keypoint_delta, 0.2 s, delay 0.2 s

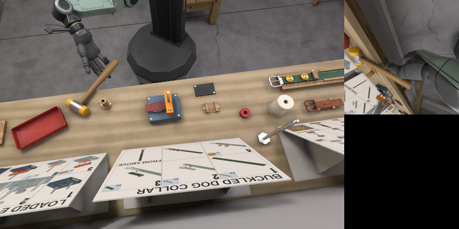R -309 698 476, 70 -11 -70, -1 99 -17, 52, tips 76 63 135, 34 138 142, 8 131 153, -15 59 122. Base. Camera 708, -1 94 34, 100 1 0

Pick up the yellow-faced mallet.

R500500500500522496500477504t497558455i500526482m497545476r493614495 B500500500
